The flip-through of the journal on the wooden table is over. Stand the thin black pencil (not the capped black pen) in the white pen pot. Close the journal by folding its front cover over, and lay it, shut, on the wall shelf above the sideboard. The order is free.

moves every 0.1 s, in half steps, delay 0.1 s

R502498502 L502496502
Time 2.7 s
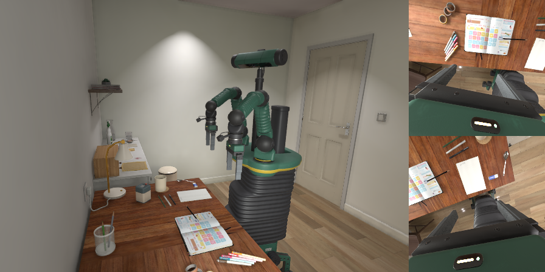C513 R509603611500600500477500597110e555515672 L535605503500600500477500597110e576518567

B501503502
B503510508
B506521516
B509531524
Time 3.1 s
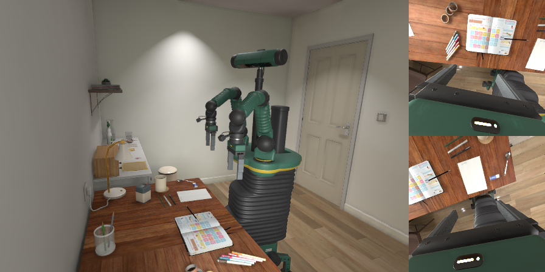C513 R509603609500600500476500597110e554515670 L536604502500600500476500597110e576518565

B511540531
B513548537
B514554542
R504496496 B515558546
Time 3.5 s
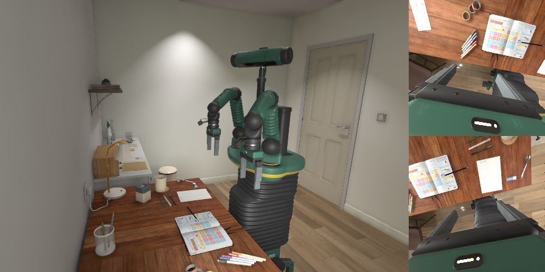C513 R513603578500600500466500594110e552515647 L551605474500600500466500594110e583518545

B516561548
B517563549
B516563549
B516560548
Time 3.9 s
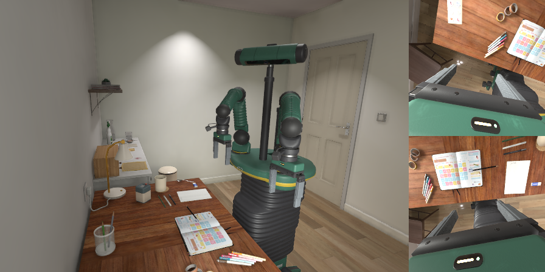C513 R523603543500600500454500589110e552515613 L574605444500600500454500589110e598518516

B515556545
B514551540
B512545535
B510537529
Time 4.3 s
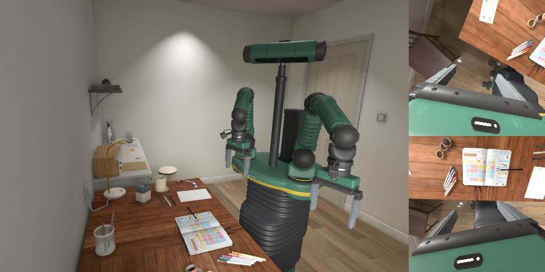C513 R540603503500600501441499581110e557515581 L606606413500600501441499581110e616518492

B508527521
B505517513
B502507506
hold
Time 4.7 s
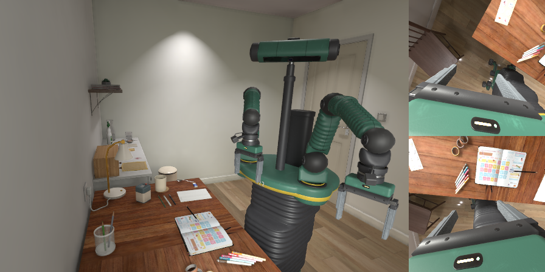C513 R548603488500600501436499577110e561514565 L619606403500600501436499577110e626517481

hold
hold
hold
hold
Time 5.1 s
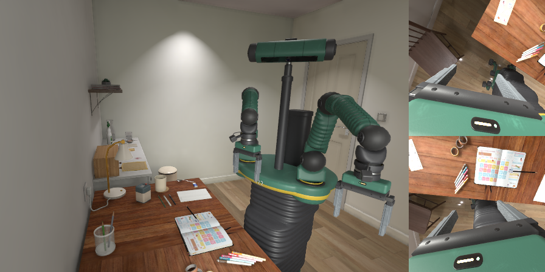C513 R547602491500600500436500577110e561514565 L618604405500600500436500577110e626517481

hold
hold
hold
hold
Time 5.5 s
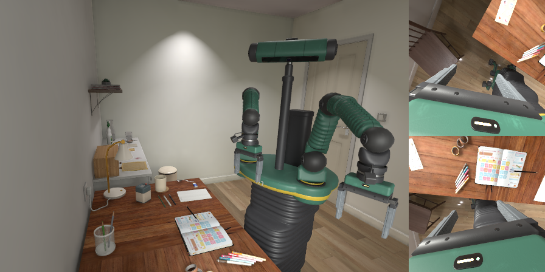C513 R548603489500600500436500577110e561515564 L619605404500600500436500577110e627518480

hold
R491508513498508496497
R479520526499516492492
R468530539497524490500
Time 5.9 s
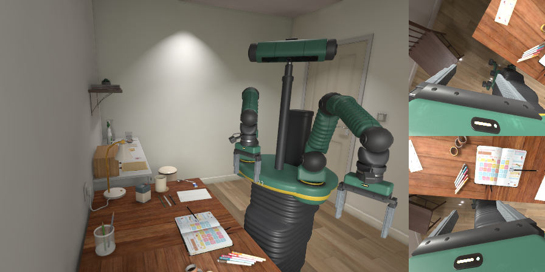C513 R546604491502600500439501580102e561515565 L618605404500600500436500577110e626518480

R459538546497530488495
R455540548495534485500
R455540548496534483495
R457542548496534483500
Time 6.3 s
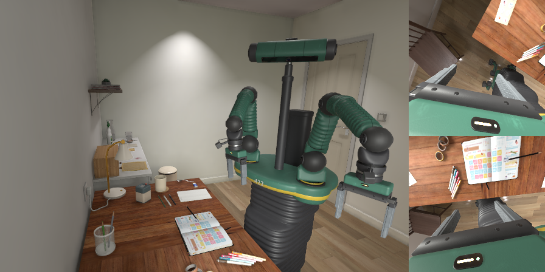C513 R538613500511599495459509591092e559514569 L618605404500600500436500577110e626518480

R455542548497534486495
R455540550497532486500
R455540548497532486495
R455540548495534485500
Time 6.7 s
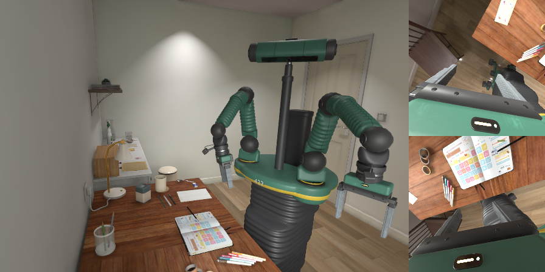C513 R529621509520597490481514597087e555514570 L618605404500600500436500577110e626518480

R453542548495534485495
R455542548497534486500
R455540548497534486495
R455540548497534486500
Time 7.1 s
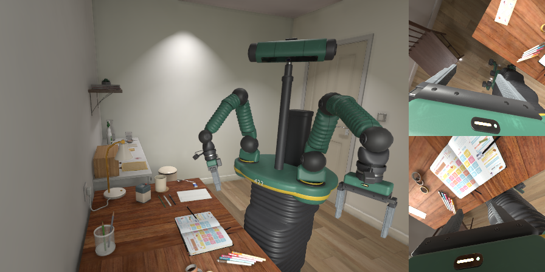C513 R519631518528594481508517598077e547516569 L618605404500600500436500577110e627518480

R453540546495532485495
R453542546495532485500
R451542547497534486495
R453540548497534486500
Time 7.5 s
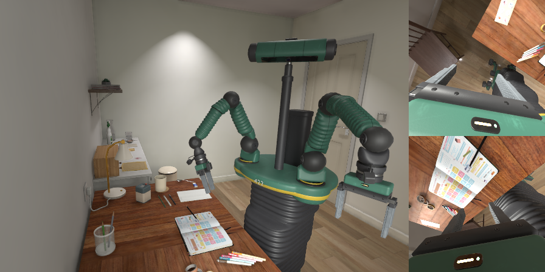C513 R508641529533590470537517591062e536521569 L618605404500600500436500577110e627518480

R453540546497534486495
R451540545495534487500
R453540548495534487495
R453540548497534486500
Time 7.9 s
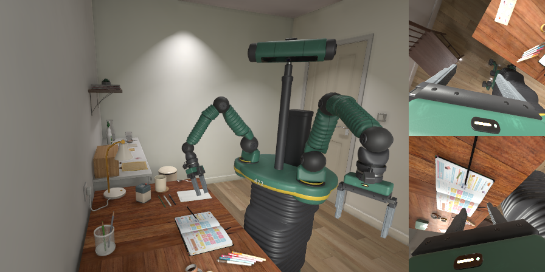C513 R498651539533585459561514578052e522528571 L618605404500600500436500577110e627518480

R451542545497534486495
R451542545495532485500
R451540545495532485495
R453538544497532488500
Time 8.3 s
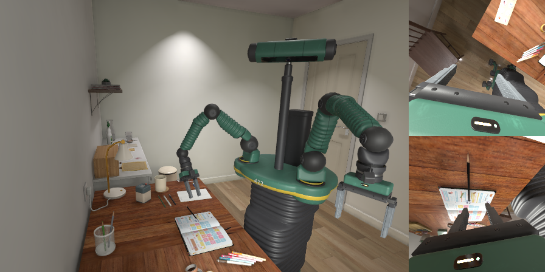C513 R487660549532580449579507561042e510539577 L618605404500600500436500577110e627518480

R458534540497530490500
R467528533499524492500
R475520526499518494500
R486510515498510496500
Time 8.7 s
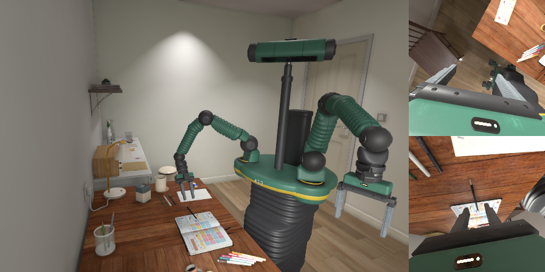C513 R479668556528576442590501544042e502549584 L618605404500600500436500577110e627518480

R496500504500504498497
R502496500500502500497
hold
R502498500
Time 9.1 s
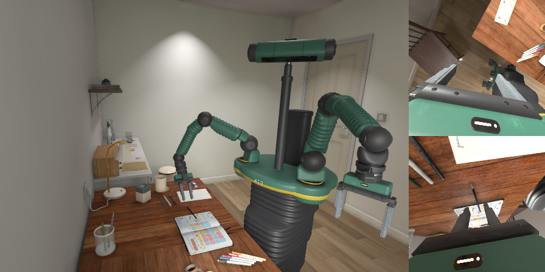C513 R478668558527576440592500540039e500551585 L618605404500600500436500577110e627518480

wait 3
R502496500
hold
R504494500
R504494500
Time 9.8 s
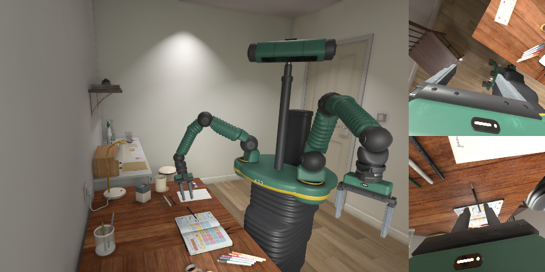C513 R477668558527576440592500540039e500551585 L618605404500600500436500577110e627518480

R502494500
hold
hold
R502520498500500500493
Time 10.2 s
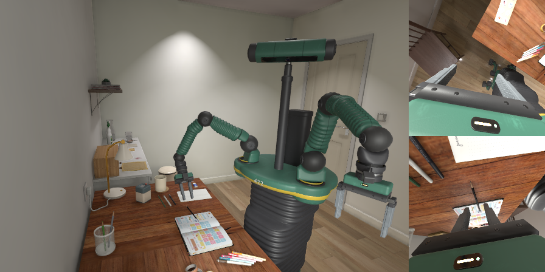C513 R478668557527576440592500540039e501551585 L618605404500600500436500577110e627518480

R502540496500500502485
R502552496
R502552496502500500500
R502542498
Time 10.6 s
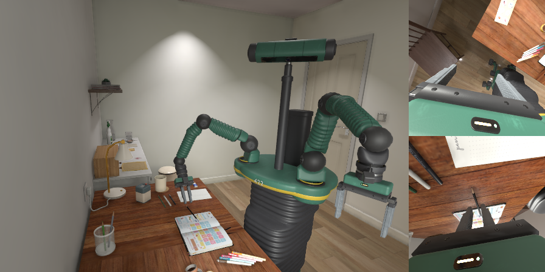C513 R478675557526576440591500540024e498556586 L618605404500600500436500577110e627518480

R502526500
R502512500
hold
hold
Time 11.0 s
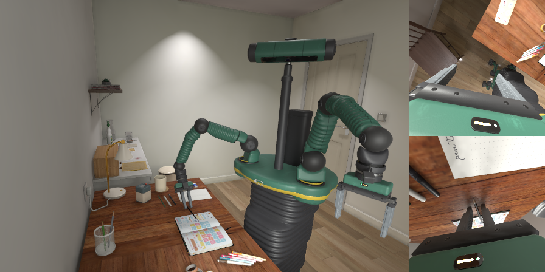C513 R478682556527576441591500540024e496562586 L618605404500600500436500577110e627518480

R502500500500500500476
hold
hold
hold
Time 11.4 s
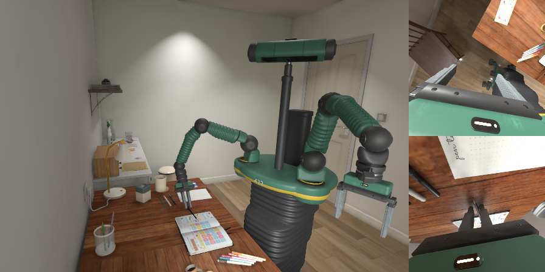C513 R478682556526576440591500540017e496562586 L618605404500600500436500577110e626518480

hold
hold
L502498500
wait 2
R500474500501494508500
R500446500502488516500
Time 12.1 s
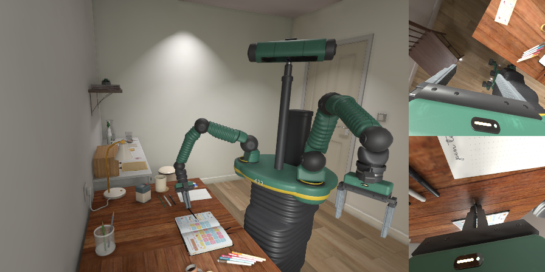C513 R478682556526576441591500540005e496562586 L618605404500600500436500577110e627518480

R498420500506482523500e540420478
R494406497505478527500e553412473
R487408489505476529500e555420475
R478420480507476529500e552434479
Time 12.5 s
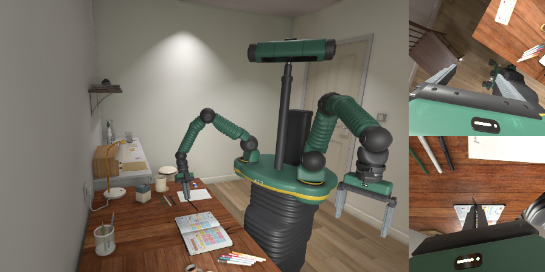C513 R477667556520582446585513551005e504546582 L618605404500600500436500577110e627518480

R469430471507476529500
R465436464505476529500
R462440460505476529500
R460442460505478531500
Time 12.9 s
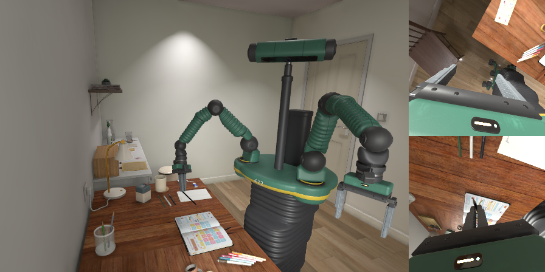C513 R470651549509588454568528568005e515533578 L618605404500600500436500577110e627518480

R458442460505478531500
R458444460507478531500
R458444458507478531500
R456444457505476531500
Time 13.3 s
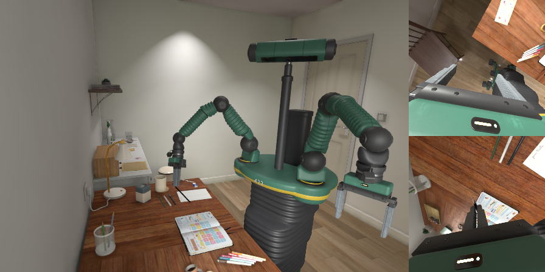C513 R460639540496591459547538580005e522527574 L618605404500600500436500577110e627518480

R456446457505476531500
R456450457505478531500
R456456457505478531500
R456460455507476531500
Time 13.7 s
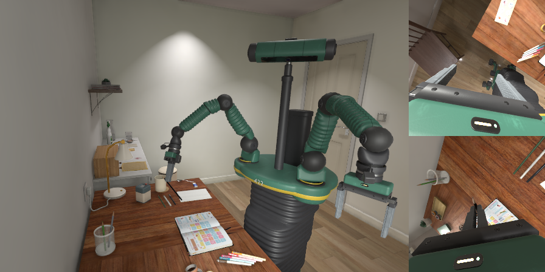C513 R452629532485591461527542587005e527525572 L618605404500600500436500577110e627518480

R454464453507478531500
R454470453505478531500
R454474453505476531500
R454478453505476531500
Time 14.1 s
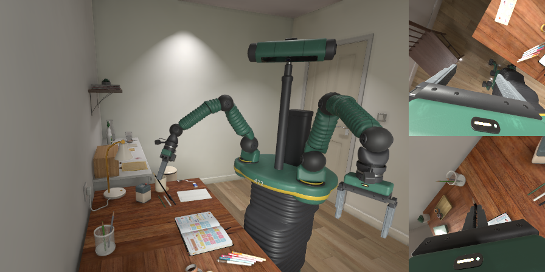C513 R440621520470587462498540592005e527525568 L618605404500600500436500577110e627518480

R452482453505478531500
R453484451505478531500
R453488449505478531500
R453490449505478531500
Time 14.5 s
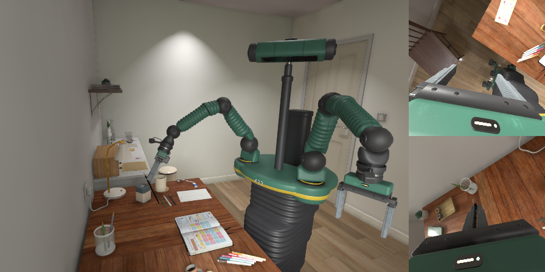C513 R431618510459582460477533591005e525529565 L618605404500600500436500577110e627518480

R453490449505476531500
R453490451505476531500
R453490451505478533500
R453492451505478533500
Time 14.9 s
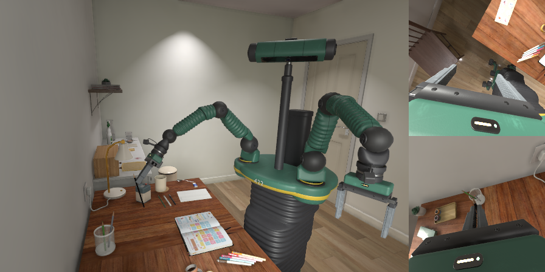C513 R419617498448573455452520586005e519534562 L618605404500600500436500577110e627518480

R455492449505478531500
R456492453505478529500
R465492464504482522500
R476492476500488516500
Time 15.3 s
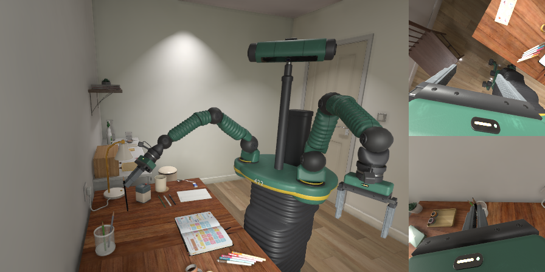C513 R411616488442564450438505578005e512542560 L618605404500600500436500577110e627518480

R489494489499494510500
hold
R500496502500500500500
hold
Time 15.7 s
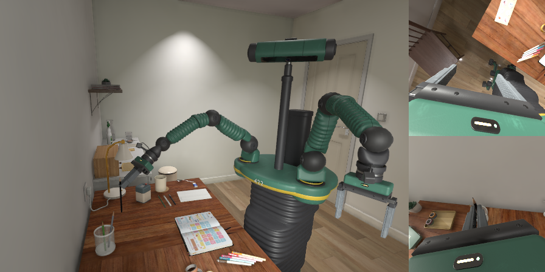C513 R407615484440560447433500575005e510546561 L618605404500600500436500577110e627518480

R502498502
R502500500500502500500
R504506478500508502500
R503514454499512506500
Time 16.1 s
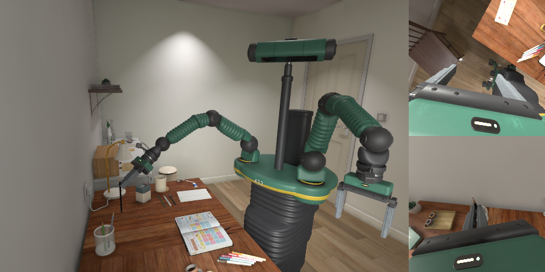C513 R407615483439560448434500575005e510546560 L618605404500600500436500577110e627518480

R494526435502514516500
R485538428505514527500
R484560442507510527500
R485578464510504523500
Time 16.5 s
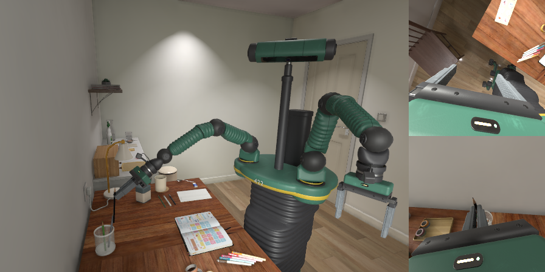C513 R405621472430555454441492580005e515556543 L618605404500600500436500577110e627518480

R489590487508500517500
R492592497505500511500
R494584503503500506500
R496572504503500506500
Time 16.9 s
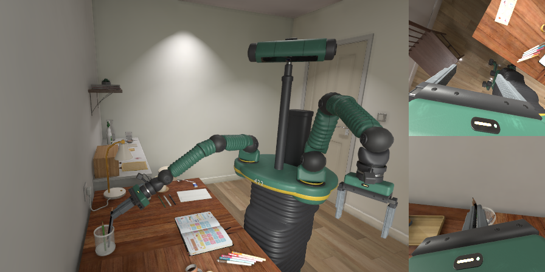C513 R403642466423548458444479580005e516575533 L619605404500600500436500577110e627518480

R495552506
R497534506500500502512
R499514506
hold
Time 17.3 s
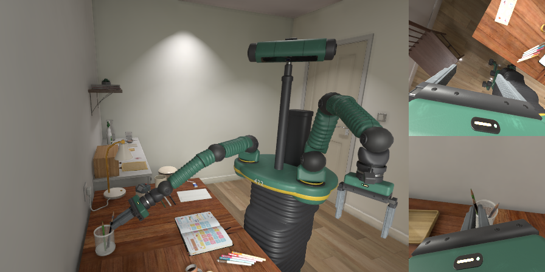C513 R401653466422547459445477580016e515587532 L619605404500600500436500577110e627518480

hold
hold
hold
hold
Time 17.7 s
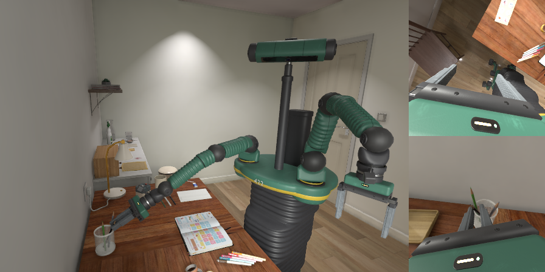C513 R401653466422546459445477580017e515587532 L619605404500600500436500577110e627518480

R500496504
R499496506
R499498508
hold
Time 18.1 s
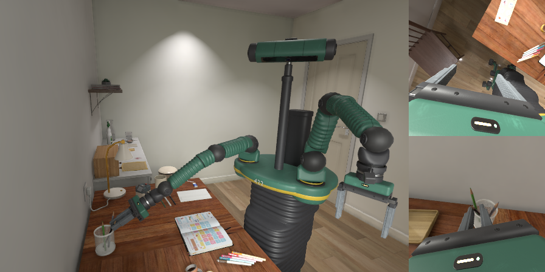C513 R401653467422547459445477580017e515587532 L619605404500600500436500577110e627518480

hold
R502496504
hold
R507486507 L489500511
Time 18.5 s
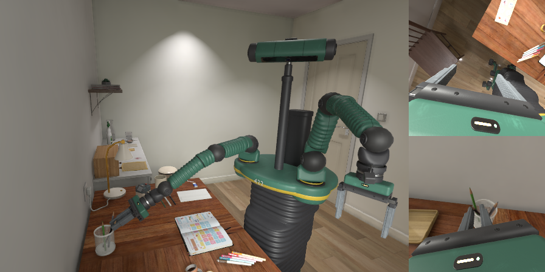C513 R401653467422547459445477580017e515587532 L619605404500600500436500577110e627518480

R521466512 L468508523500502502500
R538444518 L444516539498504502500
R554430525502500500500 L427524551498504504500
R556430544503498506500e529390515 L416528558498504504500
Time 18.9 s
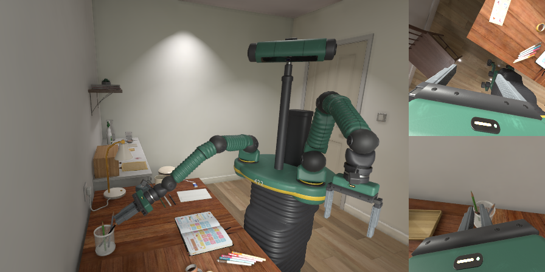C513 R407646469421546459445477580017e517575532 L610608409499600500438500578110e625517483

R554444566509496515500e521402526 L412528559498504504500
R546464585512494521504e515424530 L410528559497506506500
R541476595512492525500e512446525 L408530559497506506500
R538484598514492525503 L410530559498506504500
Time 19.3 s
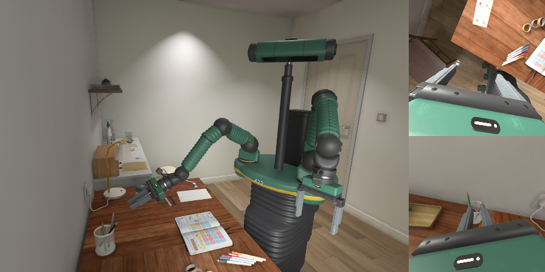C513 R418635483418539459445465576021e522554537 L591616421496600498441499580110e623515488

R536484600513492527500 L410530559498506504500
R536484600513492527500 L410530557497506506500
R536484600513492527500 L412530557497504506500
R538484600513492529504 L412530557497504506500
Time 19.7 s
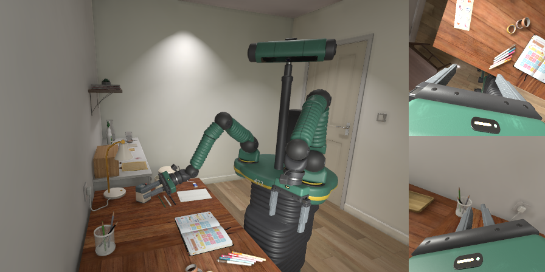C513 R427632504414527457449448568024e524546541 L571623434493600496444499583110e618515490

R538484600513492529500 L410530559499506506500
R538484600513492529503 L410530557499506506500
R538484600513490527500 L410530557497506506500
R536484598513490527500 L412530557497506506500
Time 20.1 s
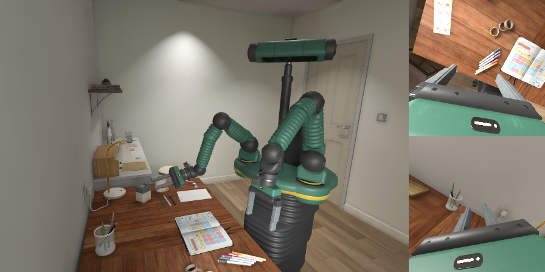C513 R435630525413514453457432559031e522547542 L552630446490599495447499585110e611517489

R537484594511492529500 L412528557497506506500
R529488573510494523500 L431522545
R514494538 L468510523e485512484
R505494511502500504503 Le509506475
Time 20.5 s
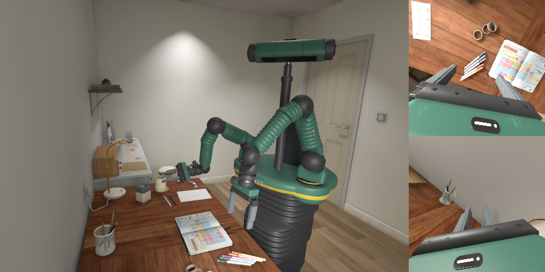C513 R442627541414504449466421551031e515554544 L535636457488599494450499587110e601521489

R504494500500500502500 Le515504473
R508494505500500504500 L491502505500502502500e502508476
R512494523503498508500 L453516529498504504500
R513496531503498508500 L421526550498504504500
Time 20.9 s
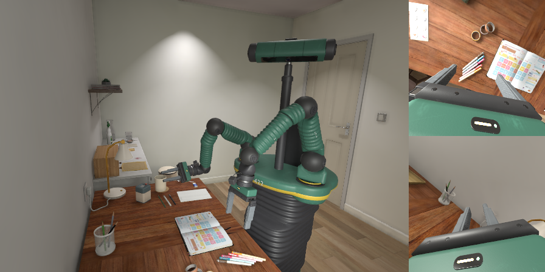C513 R442627542414503449467420551034e514555545 L534637457487599494450499587110e602522484

R506496521502498504500 L410530559498504504500
R501496508 L410530559498506504500
L412530557497506506500
L414530556497506506500
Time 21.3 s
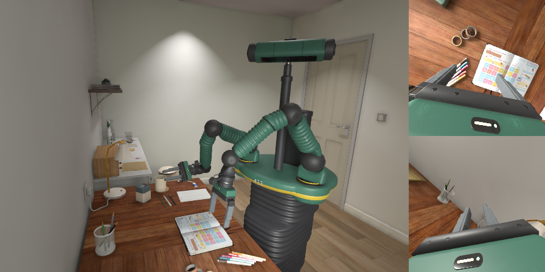C513 R444627547415501448469418549034e511557546 L513644470484598493454499589110e589529485

L412530555497506506500
L412530555497506506500
L412530555497504508500
L412532555497504508500
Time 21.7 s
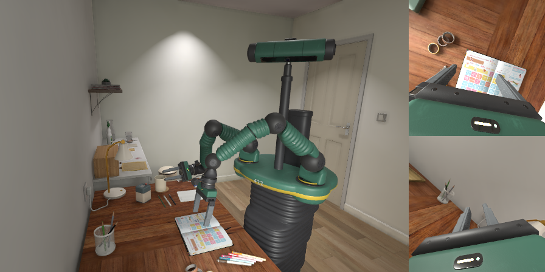C513 R444627546415501448469418549034e511557546 L494651483481598492458499591110e575540490

L412534553497506506500
L415542548495508506500
L420554536495508510500e450598519
L431560525497508510500e463600506
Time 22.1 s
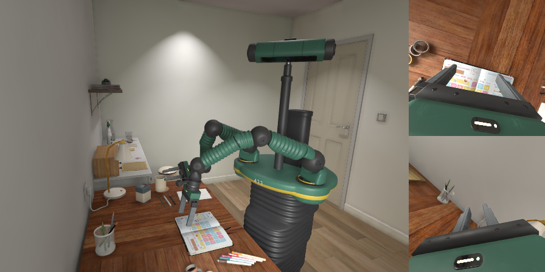C513 R444627547415501448469418549034e511557546 L475661494478597491462500592110e562557497

L452552513497508508500e476584502
L471534505e488558503
L490512501e496528500
L500500500500502504500
